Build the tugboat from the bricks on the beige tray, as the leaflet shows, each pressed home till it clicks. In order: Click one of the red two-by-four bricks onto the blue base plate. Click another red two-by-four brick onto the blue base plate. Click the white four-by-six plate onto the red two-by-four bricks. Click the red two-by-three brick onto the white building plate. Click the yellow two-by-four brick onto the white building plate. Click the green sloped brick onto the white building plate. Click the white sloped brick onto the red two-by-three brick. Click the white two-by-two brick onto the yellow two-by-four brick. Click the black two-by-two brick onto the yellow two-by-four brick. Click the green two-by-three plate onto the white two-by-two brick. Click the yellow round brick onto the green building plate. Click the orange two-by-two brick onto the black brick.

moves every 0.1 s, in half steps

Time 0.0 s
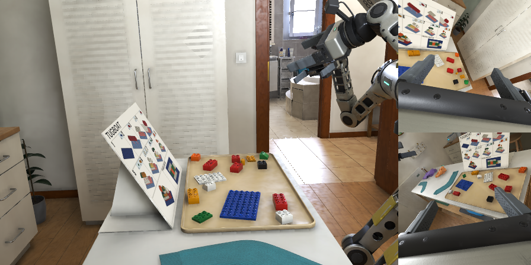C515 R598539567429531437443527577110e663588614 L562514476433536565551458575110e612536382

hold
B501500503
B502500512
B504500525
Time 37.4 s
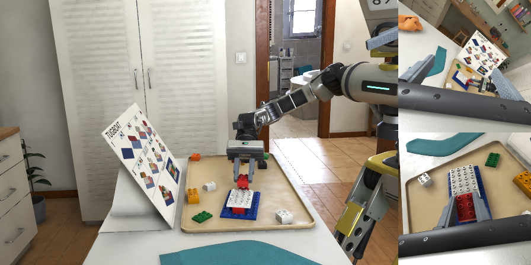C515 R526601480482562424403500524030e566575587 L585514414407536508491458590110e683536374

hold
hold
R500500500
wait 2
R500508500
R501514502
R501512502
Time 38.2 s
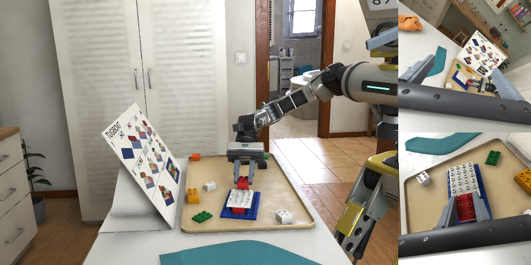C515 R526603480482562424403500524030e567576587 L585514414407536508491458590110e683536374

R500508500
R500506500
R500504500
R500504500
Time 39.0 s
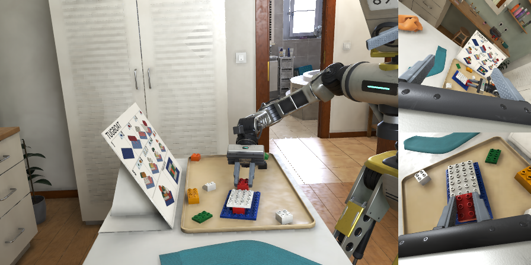C515 R526605480481561423403500524030e567576588 L585514414407536508491458590110e683536374

R500524500504500499500
R500524500
R500526500
R500526500506500498500
hold
R500518500503500498500
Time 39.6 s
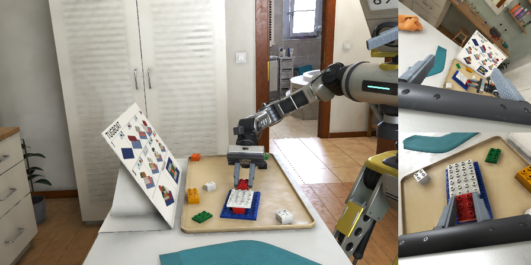C515 R526605480481561423403500524030e567577587 L586514414407536508491458590110e683536374

R500512500
R500508500
R500504500502500499500
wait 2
R500504500502500499517
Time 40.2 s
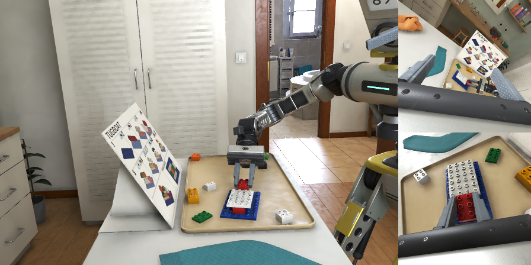C515 R526605480481561423403500524030e567577588 L585514414407536508491458590110e683536374

hold
hold
hold
hold
hold
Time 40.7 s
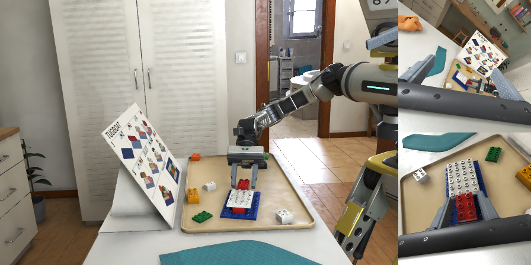C515 R526606480481562424403500524047e567577587 L585514414407536508491458590110e683536374

R497480500
R493462500500498500500
R478450501503494500500
R460448500504490499500
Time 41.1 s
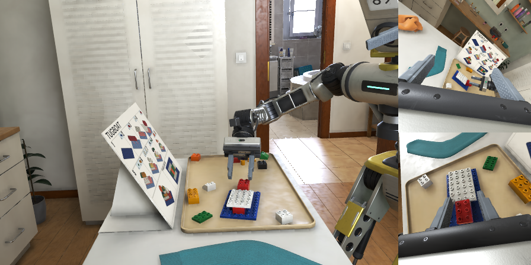C515 R523597480484563424402500521047e565574587 L585514414407536508491458590110e683536374

R437464500504484499500
R420486501506480498500
R410508504507478500500
R407522503507476500500
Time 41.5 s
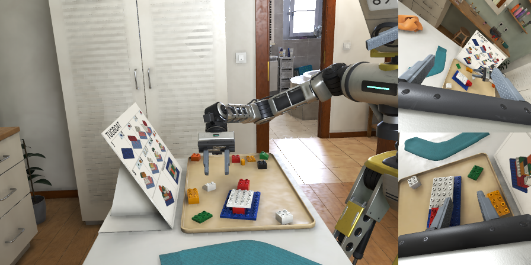C515 R505596481496566425400500505047e557571576 L585514414407536507491458590110e683536374

R414532503507476500500
R424536503506480501500
R444532503504488502500
R466526501504494502500
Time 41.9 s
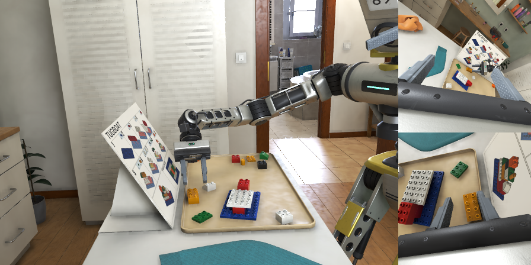C515 R491602482507569428400501492047e550567559 L585514414407536507491458590110e683536374

R484520502
R494512502501500502500
hold
hold
hold
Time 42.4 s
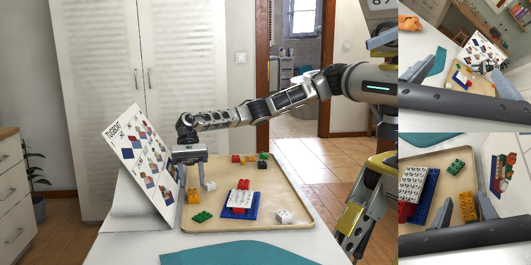C515 R489604482507569428400500491047e549567556 L585514414407536508491458590110e683536374

R500524500
R500544500
R502534499
R500514500501500502500
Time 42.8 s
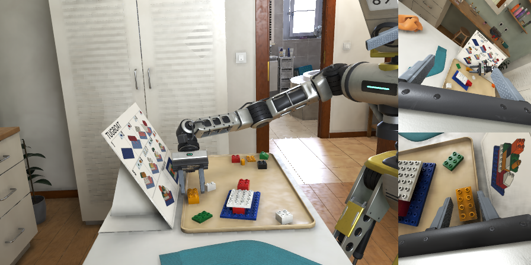C515 R489610482507569428400500491047e550569554 L585514414407536508491457590110e683536374

hold
hold
hold
R500500500500500500460
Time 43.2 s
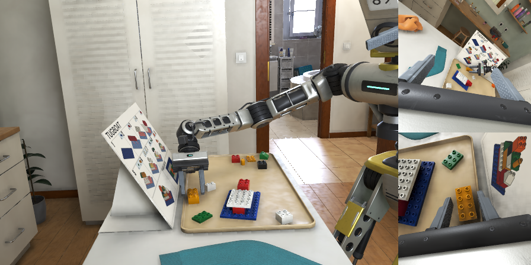C515 R489611482506570429400500491043e550569554 L585514414407536508491458590110e683536374

R500500500500500500460
R500500500500500500469
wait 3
R503490500
R508478497500502500500
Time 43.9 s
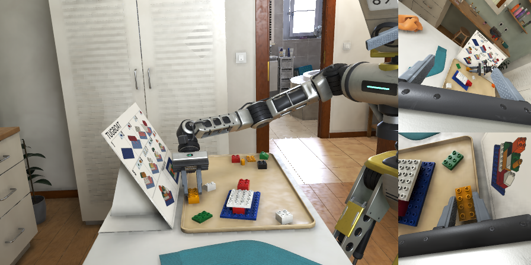C515 R490610482506570428400500491030e550569555 L585514414407536508491458590110e683536374

R523466490500506500500
R543460484502512499500
R564462478500518500500
R581466471499522498500
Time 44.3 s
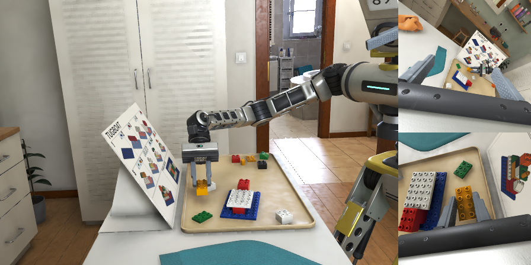C515 R498602478499570429400499500030e552570565 L585514414407536508491457590110e683536374

R590468466499524498500
R592468465499524498500
R582476469499520498500
R566488474499516498500
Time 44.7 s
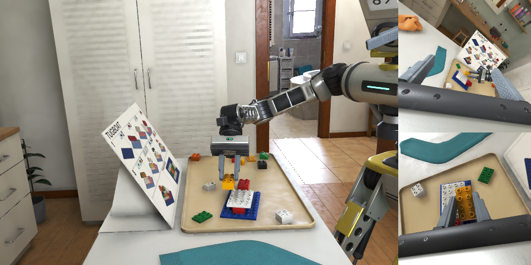C515 R517596471487570430402499518030e556571573 L585514414407536508491457590110e683536374

R542500483499512498500
R523506490
R510508497
R503508500
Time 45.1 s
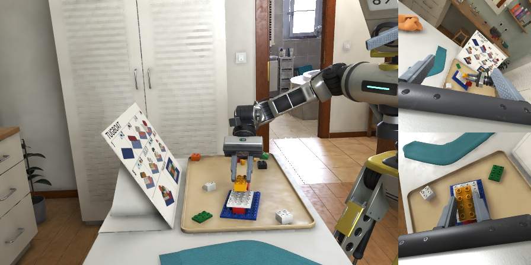C515 R523596469484569430403500523030e556572574 L585514414407536508491457590110e683536374

R498506501
hold
R500500500500502500500
R500500500
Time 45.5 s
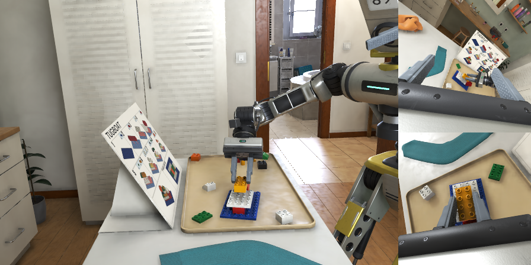C515 R523597469483570430403500524030e557573574 L585514414407536508491458590110e683536374

hold
hold
R500506500
R499512498
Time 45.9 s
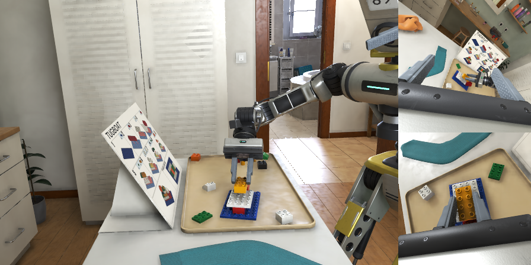C515 R523598469483570430403500524030e557573574 L585514414407536508491458590110e683536374

R499516498
R500514500
R501510502
R501508502
